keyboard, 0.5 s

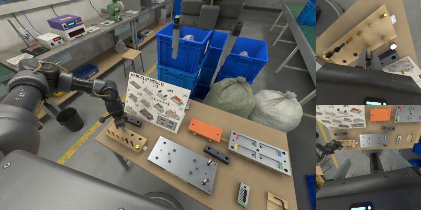R 105 167 315, 0 100 0, 96 0 -29, 110. L -214 676 409, 0 100 0, -27 0 96, 15. Base. Camera 756, 0 76 66, 100 0 0

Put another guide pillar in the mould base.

L> d4 r51 s1 x15
